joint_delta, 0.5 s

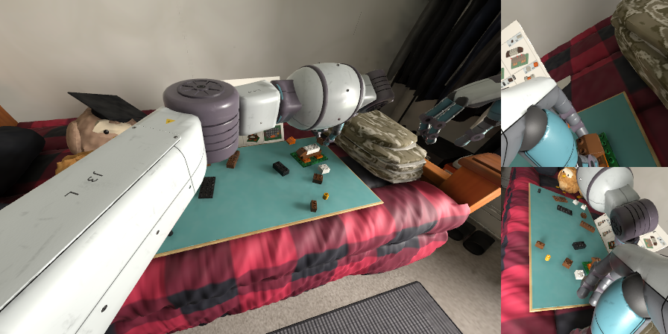R joints -9 84 66 100 119 -88 -50, 549 -579 243, -1 0 -100, 50 87 -1, 45, tips 21 25 153, 34 91 155, 9 91 155. L joints 128 -19 -93 59 56 -90 94, 788 -394 106, 1 0 -100, -97 -26 -1, 14, tips 22 -35 153, 23 -82 155, 9 -56 78. Torso joints 271. Camera 263 -13 481, 73 -12 -68, -16 -99 0

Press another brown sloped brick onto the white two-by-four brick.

R500500500500500500500501t500500500i500500500m500501501 L492489494478496503488486t501490498i502510497m500500500
